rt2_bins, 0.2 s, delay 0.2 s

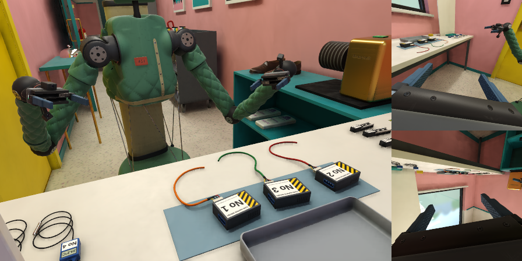R 587 -426 127, 85 51 -13, -53 82 -23, 110. L 689 299 69, 31 -94 -16, -94 -28 -18, 110. Camera 1402 -429 343, -80 43 -42, 50 86 -5

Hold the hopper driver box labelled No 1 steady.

0 150 137 126 102 123 142 0 148 108 129 136 131 128 0
